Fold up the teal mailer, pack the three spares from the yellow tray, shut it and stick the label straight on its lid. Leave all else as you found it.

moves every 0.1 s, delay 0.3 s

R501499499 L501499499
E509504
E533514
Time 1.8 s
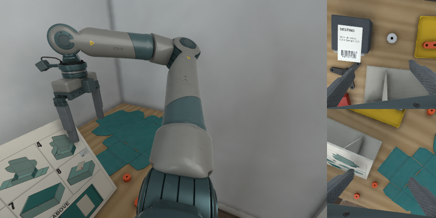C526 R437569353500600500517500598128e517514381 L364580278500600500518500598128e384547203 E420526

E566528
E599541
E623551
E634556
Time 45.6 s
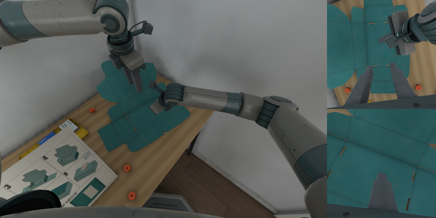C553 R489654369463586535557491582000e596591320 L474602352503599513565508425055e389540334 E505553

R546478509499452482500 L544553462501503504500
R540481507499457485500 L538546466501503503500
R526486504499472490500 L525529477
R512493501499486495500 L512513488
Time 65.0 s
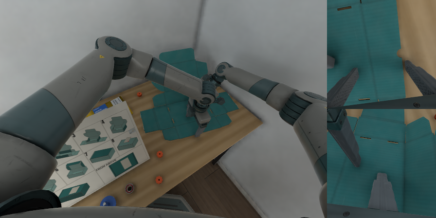C553 R536667378444581484472500596000e608591315 L538667348498600507527507404109e462564345 E505553

R500513496 L496503510
L496502509
L497501508
L497498507e501494501
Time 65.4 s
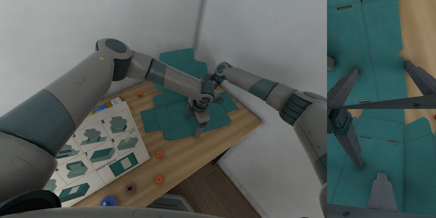C553 R536667379444581484472500596000e609591315 L537668349498600506527506404111e461566345 E505553

L497495507
L497492508
L497488508
L496485509
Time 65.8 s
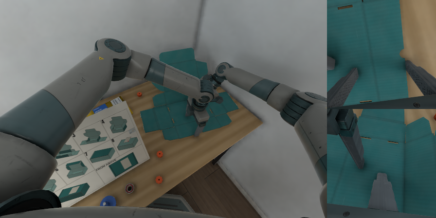C553 R536666379444581485473499596000e609590315 L537668349499600505527505404111e461564345 E505553

L496482511
L496481513
L495480515
L495481514
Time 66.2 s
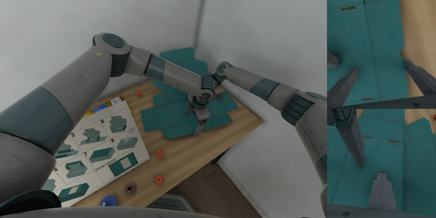C553 R536666379444581485473499596000e609590315 L537664350498600505527506404112e461562345 E505553

L496483510
L498488507
hold
L499498501
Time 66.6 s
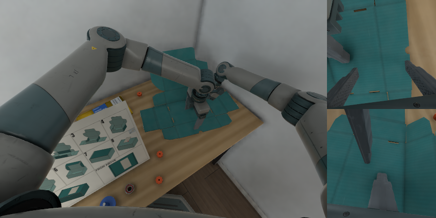C553 R536666378444581485473499596000e610590314 L536658354498600507527507404109e459558346 E505553

hold
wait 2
L502512488499500500500
L504523478499501500500e510515497
L505531476e512520496
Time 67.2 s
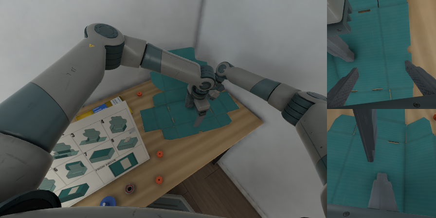C553 R536666378444581485473499596000e610590314 L536656355498600507527508404109e458556346 E505553

R500513494 L504529484e510519496
L501522492e505516497
L499514499e503511498
L498507503
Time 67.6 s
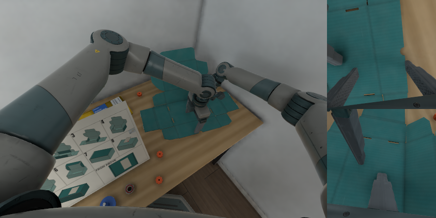C553 R536666378444581485473499596000e610590314 L537664349498600506527507404109e461561345 E505553

L498503505
L497502506
L497501507
L497499506
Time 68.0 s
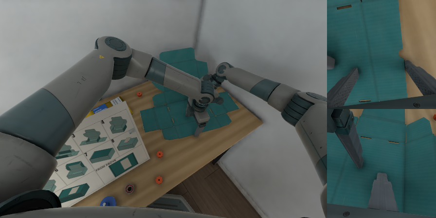C553 R536667378444581485473498596000e610590314 L537668348498600506526506404110e462564345 E505553

L497497505
hold
hold
L498498505
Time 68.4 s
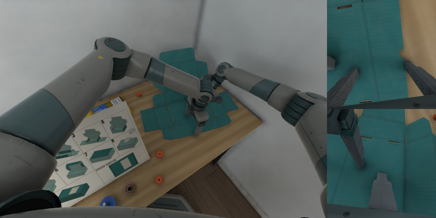C553 R536666379443581485473498596000e609590314 L537668349499600505526505404111e461565345 E505553

L498498505501500500500
hold
hold
hold
L497498505
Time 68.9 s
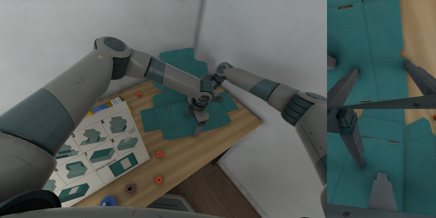C553 R536666379443581485473498596000e609590314 L537668349499600505526505404111e461564345 E505553

L497497505
L497496505
L497495505
hold
hold
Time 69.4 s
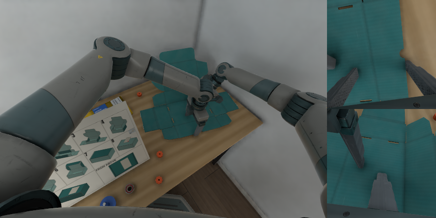C553 R536666379443581485473498596000e609590314 L537667349499600505526505404111e460564345 E505553

hold
L497498506
L497497506
L497496507
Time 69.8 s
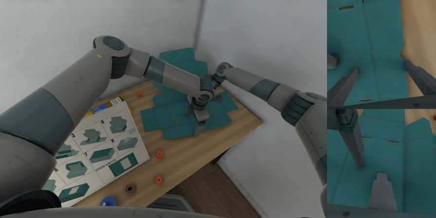C553 R536666379443581485473498596000e609590314 L537667349499600505527505404111e460564345 E505553

L497495507
L497495507
L497494507
hold
hold
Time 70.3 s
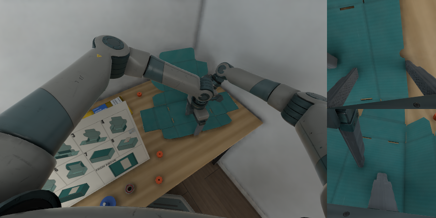C553 R536666379443581485473498596000e609590314 L537666349499600504526505404112e460563345 E505553

hold
hold
L497497507
L497495507
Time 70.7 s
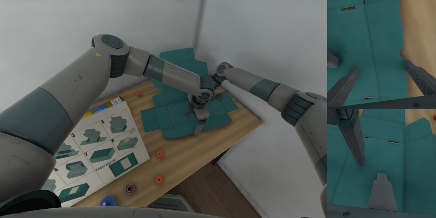C553 R536666379443581485473498596000e609590314 L537665350499600504526504404112e460563345 E505553

L497494508
L497494508
L496493508
L496493508
L496493509
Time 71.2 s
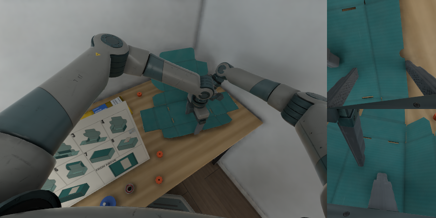C553 R536667379443581485473498596000e609590314 L537664350499600504526504404112e460562346 E505553

L496493509
hold
hold
hold
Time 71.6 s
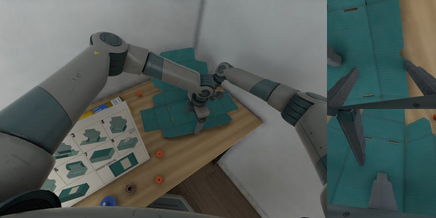C553 R536667379443581485473498596000e609590314 L536662352499600505526505404109e459561346 E505553

hold
hold
hold
hold
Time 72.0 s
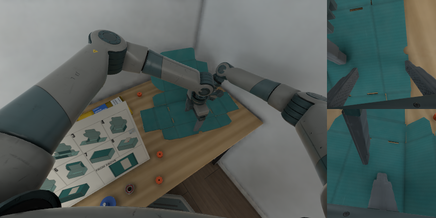C553 R536666378444581485473499596000e610590314 L536661352498600506526506404109e459560346 E505553

L500499499
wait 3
L501512492
L503523485e509514497
L503525485
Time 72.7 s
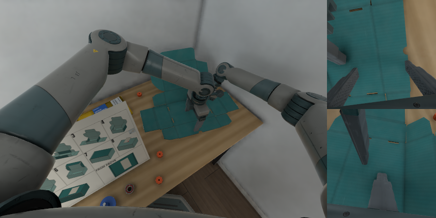C553 R536666378443581485473499596000e610590314 L536661352498600506526506404109e459560346 E505553

L501516492
L499507500
L497502505
L497501507
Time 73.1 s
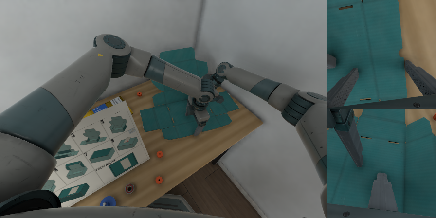C553 R536666378443581485473498596000e610590314 L537667348498600506526506404109e462563345 E505553

L496501508
L497499506
L497497506
R500513494 L497495506
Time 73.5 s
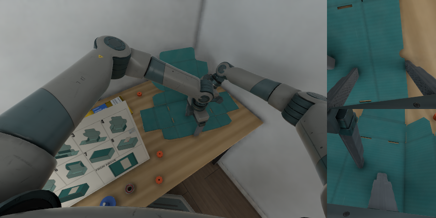C553 R536666378444581485473498596000e610590314 L537668349499600505526505404111e461564345 E505553

L497493506
L497492507
L497491507
L497490508
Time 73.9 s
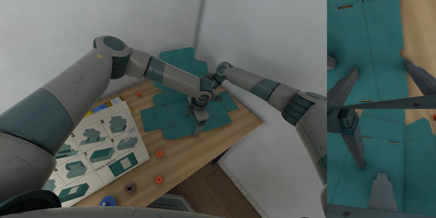C553 R536666379443581485473498596000e610590314 L537667349499600504526505404111e461564345 E505553

L497488509
L496487510
L496485511
L495484513
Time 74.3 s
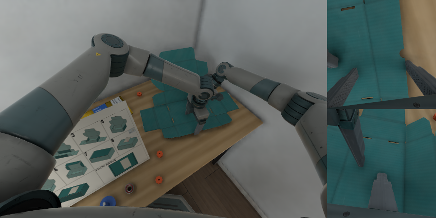C553 R536666379443581485473498596000e610590314 L537664350499600504526504404112e460562345 E505553

L494483515
L494483517
L494485518
L494490515
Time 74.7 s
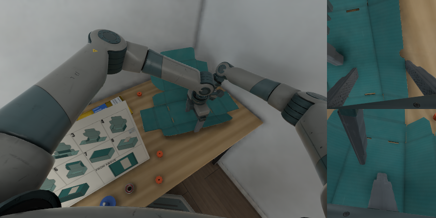C553 R536666379443581486473498596000e610590314 L536660351499600504526504404112e459560346 E505553

L495495512
hold
hold
L497501506
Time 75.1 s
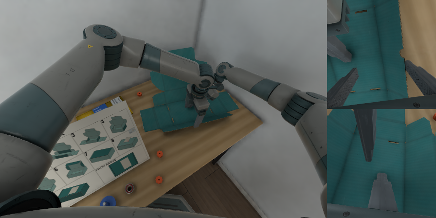C553 R536666379444581486473498596000e610590315 L535655355499600503526504404111e457557347 E505553

hold
L497501507
L497501508
L496501510503499501488
L496502510e503496500
Re496502501 L495502511505499501481
L496500509507500502500
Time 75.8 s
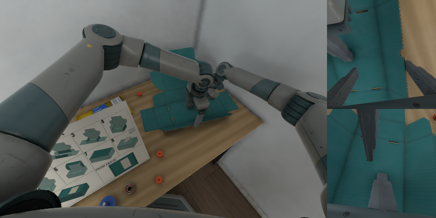C553 R536666379444581486473498596000e610590315 L535654355499600503526503404111e457556347 E505553

L496497509511500503479
L496495510515500504500
L495496513519500505483
L494498517521500506500
